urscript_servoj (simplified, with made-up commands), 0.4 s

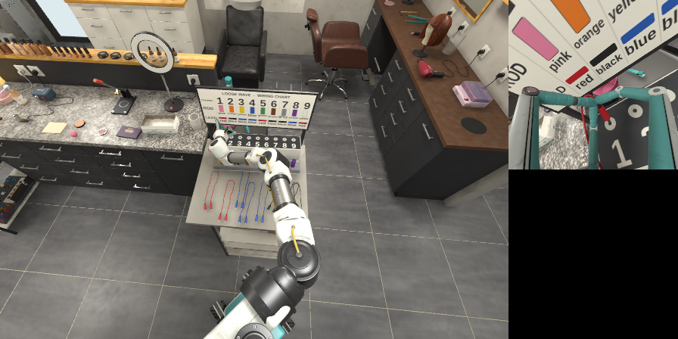R joints 78 38 -123 56 15 -48 -79, 859 -536 1052, 71 -58 -41, -52 -2 -86, 0, tips 0 1 166, 8 6 166, -7 4 166. Torso joints 533. Base. Head -42 57. Camera 29 -56 2044, 40 -35 -85, -66 -75 0
servoj([1.3596, 0.6659, -2.1457, 0.9763, 0.2660, -0.8342, -1.3796])
rq_move(255)
set_thumb([0.000, 0.001, 0.166])
set_index([0.008, 0.006, 0.166])
set_middle([-0.007, 0.004, 0.166])
set_torso([0.533])
set_base([0.000, 0.000, 0.0000])
set_head([-0.7245, 1.0032])

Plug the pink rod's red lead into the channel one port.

servoj([1.3331, 0.6367, -2.1449, 0.9224, 0.2657, -0.8133, -1.3687])
rq_move(244)
set_thumb([0.000, 0.014, 0.157])
set_index([-0.008, -0.004, 0.156])
set_middle([0.007, -0.004, 0.157])
set_head([-0.7230, 1.0035])
